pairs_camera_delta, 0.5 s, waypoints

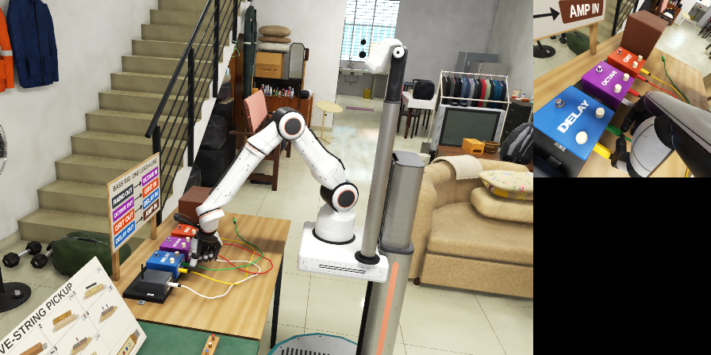R -285 353 1610, -29 95 8, 6 -6 100, 3, tips 24 49 154, 26 85 156, 9 62 106, -14 57 94, -31 56 83. Base. Camera 910, 6 -94 -33

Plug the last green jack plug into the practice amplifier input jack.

position x=+8 y=-18 z=-4 rotation rx=+0.3 ry=+0.2 rz=+0.1 grip=+10 thumb thumb_x=+0 thumb_y=-7 thumb_z=+0 index index_x=-1 index_y=+7 index_z=+0 middle middle_x=+0 middle_y=+0 middle_z=+0 ring ring_x=-1 ring_y=+1 ring_z=-1 little little_x=+1 little_y=-1 little_z=+2 | base forward=+0 left=+0 turn_left=+0.0
